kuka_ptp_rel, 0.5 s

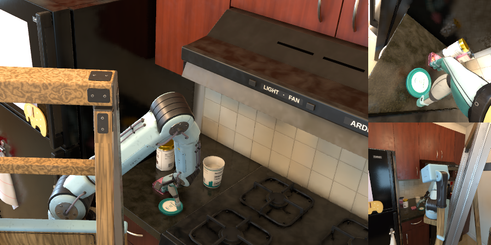R joints 94 40 36 132 58 19 -152, 492 -378 956, 7 -10 -99, 89 46 2, 96, tips 15 -12 123, 21 106 124, 4 106 126, -12 107 122, -28 104 102. Torso joints 724. Camera -928 -332 2127, 86 -5 -50, -2 -100 5

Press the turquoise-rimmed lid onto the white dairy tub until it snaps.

PTP_REL {A1 1.79, A2 4.26, A3 1.87, A4 0.23, A5 1.19, A6 -3.85, A7 -3.63}
